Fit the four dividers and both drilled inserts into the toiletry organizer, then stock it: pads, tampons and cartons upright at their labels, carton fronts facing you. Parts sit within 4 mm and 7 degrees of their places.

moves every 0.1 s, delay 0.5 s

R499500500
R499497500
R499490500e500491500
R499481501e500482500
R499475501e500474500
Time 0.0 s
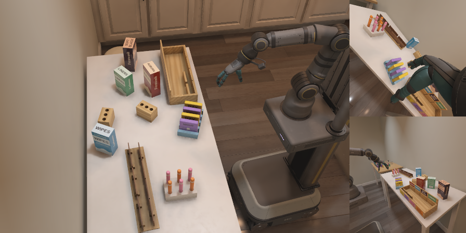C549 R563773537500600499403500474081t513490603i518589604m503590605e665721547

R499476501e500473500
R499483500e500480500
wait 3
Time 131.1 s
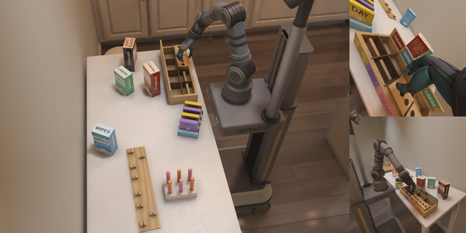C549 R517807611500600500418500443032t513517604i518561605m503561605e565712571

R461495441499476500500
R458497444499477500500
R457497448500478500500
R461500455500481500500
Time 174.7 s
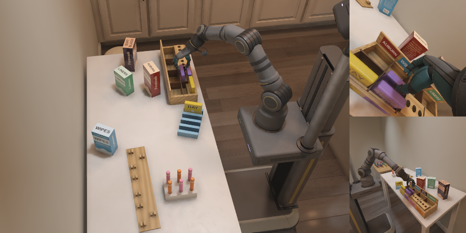C549 R513807599499600499402499481034t513513605i518560606m503560605e578727548

R509497463500477500500
R509497462499477500500
R508497462500477500500
R508497462500477499500
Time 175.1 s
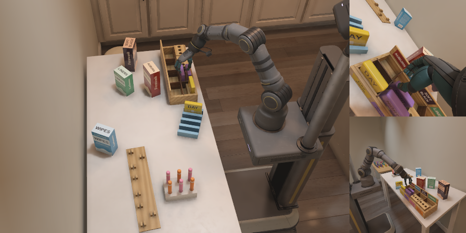C549 R515804588499600500409499458030t513518605i518560606m503560605e580723545

R509498462500476499500
R509498463500476499500
R509499463500477500500
R508499463500477500500
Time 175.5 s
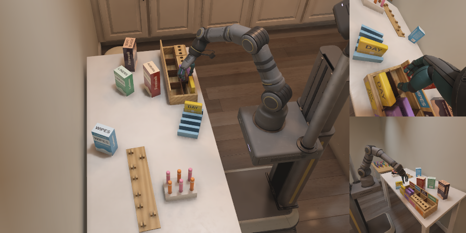C549 R518803576499600499423499436030t513518605i518560606m503560605e582721542

R509500463500477500500
R509501463500477499500
R508503465500479499500
R506506473500483499500
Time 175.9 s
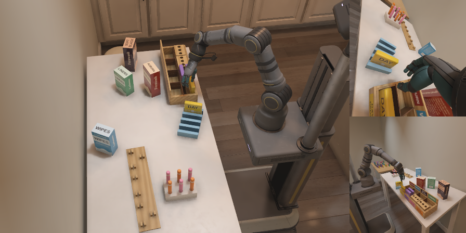C549 R521803563500600500443500418030t513518605i518560606m503560605e584719539

R504508481499488500500
R502507490
R501504495499497500500
hold
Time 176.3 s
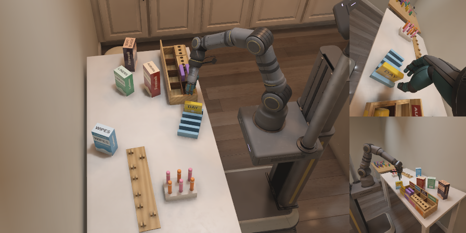C549 R525803551500600500466500406030t513518605i518560606m503560605e585717535

hold
hold
R499509500
R499517500
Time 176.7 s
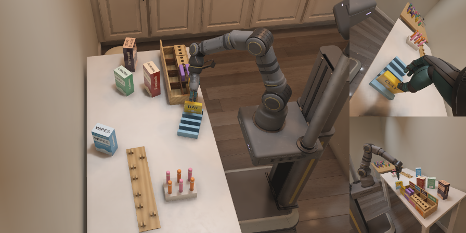C549 R526805545500600499479499402030t513518605i518560606m503560605e584717535

R499523500
R499522501
R500520500
R500516500
